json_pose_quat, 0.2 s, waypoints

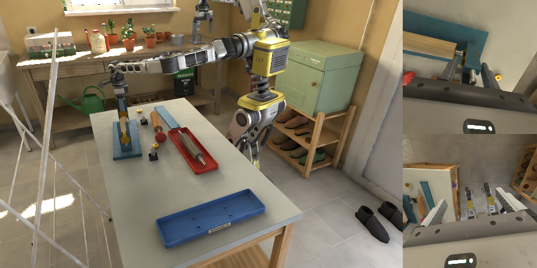R 436 31 412, 0 0 -100, 0 -100 0, 110. L 350 669 121, 0 0 -100, 91 -41 0, 51. Base. Camera -908 1183 720, 66 -56 -51, -65 -76 0
{"right": {"position": [0.436, 0.031, 0.412], "rotation": [0.000, -1.000, 0.000, -0.001], "gripper": 0.110}, "left": {"position": [0.350, 0.669, 0.121], "rotation": [0.001, 0.840, 0.543, 0.000], "gripper": 0.051}, "base": [0.000, 0.000, 0.000]}

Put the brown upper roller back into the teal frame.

{"left": {"position": [0.350, 0.669, 0.148], "rotation": [0.000, 0.840, 0.543, 0.001]}}
